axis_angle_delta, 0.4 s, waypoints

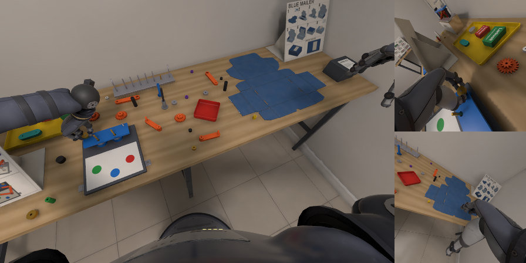R 379 -479 1127, 0 0 -100, 100 0 0, 96, tips 15 -12 123, 21 106 124, 4 106 125, -13 107 122, -28 104 102. L 524 378 861, -1 0 -100, 8 -100 0, 18, tips 15 -36 123, 25 -69 125, 5 -68 125, -10 -41 58, -21 -40 52. Base. Camera 121 -10 1395, 55 -8 -83, -14 -99 0

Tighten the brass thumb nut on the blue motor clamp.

right position: -0.1 0.0 0.0; thumb: 0.0 0.0 0.0
left position: -0.1 0.1 0.0; rotation: 0.00 -0.02 -1.00 20.5; gripper: 0.3; thumb: 0.5 -3.8 -2.1; index: -0.4 1.9 -0.6; middle: 0.0 2.0 -0.9; ring: -0.1 -0.1 -0.2; little: 0.0 -0.1 -0.1
base: 0.0 0.0 0.0
